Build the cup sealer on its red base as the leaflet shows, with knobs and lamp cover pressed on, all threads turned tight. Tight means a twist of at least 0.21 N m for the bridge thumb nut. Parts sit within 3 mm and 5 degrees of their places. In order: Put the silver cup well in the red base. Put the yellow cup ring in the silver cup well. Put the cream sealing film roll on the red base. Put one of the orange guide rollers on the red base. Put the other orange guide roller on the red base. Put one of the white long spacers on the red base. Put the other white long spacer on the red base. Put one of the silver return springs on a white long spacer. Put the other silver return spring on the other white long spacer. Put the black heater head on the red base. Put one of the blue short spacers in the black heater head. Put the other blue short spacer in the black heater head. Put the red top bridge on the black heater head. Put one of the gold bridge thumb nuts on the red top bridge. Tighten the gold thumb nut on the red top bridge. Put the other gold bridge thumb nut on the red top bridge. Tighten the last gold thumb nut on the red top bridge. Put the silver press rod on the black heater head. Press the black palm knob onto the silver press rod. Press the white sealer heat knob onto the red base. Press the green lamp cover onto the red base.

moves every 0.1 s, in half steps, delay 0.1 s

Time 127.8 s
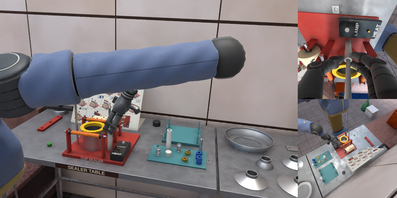C519 R462627531458591509478500402022t500477676i515522678m485521678e552526431

R552436503e501482468
R577458506t500499500i500501500
R590472507500504500500
R594476507500512500500
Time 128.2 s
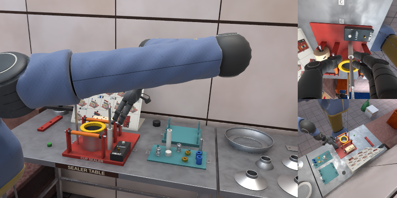C519 R477617532458590510477500403030t500473676i515526678m485525678e554525423

R593478505499518503500
R591478506501522502500e507514451
R591478506501524502500e507516451
R591476506502526503500e503516456
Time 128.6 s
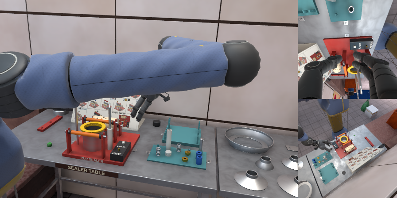C519 R496613534458589516464499407030t500473676i515526678m485525678e555528415

R591478506502526503500
R592478508503524501500
R591492506503524501500
R587508507503524501500
